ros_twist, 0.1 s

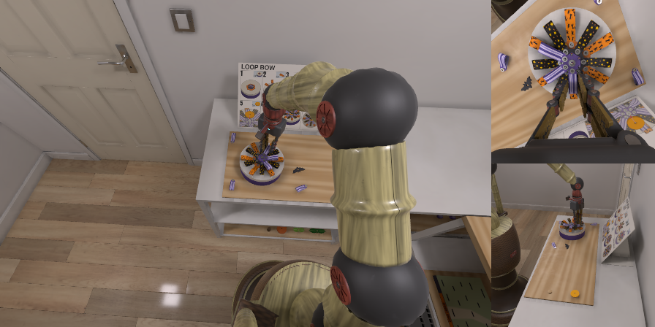R 556 302 106, 1 0 -100, 23 97 0, 24. Base. Camera 40 218 850, 47 17 -86, 34 -94 0

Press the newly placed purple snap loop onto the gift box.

twist: {linear: {x: -0.011, y: -0.005, z: 0.085}, angular: {x: -0.13, y: -0.41, z: 0.00}}
gripper: {position: 0.024}
cmd_vel: {linear: {x: 0.000, y: 0.000}, angular: {z: 0.00}}
